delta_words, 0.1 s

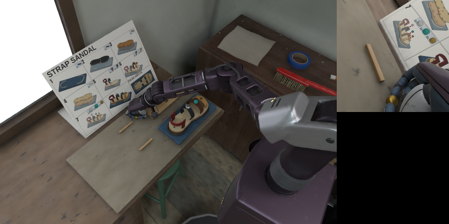R -103 954 651, 0 100 0, -99 0 13, 5, tips 15 26 90, 16 49 91, 6 37 60, -8 33 54, -18 33 48. Base. Camera 960, 3 81 58, 100 -3 0

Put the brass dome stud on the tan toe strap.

R right 3 up 14 away 1 cw 1 close 5t500504499i500497499m500500498r500500499l501500498 B500500500
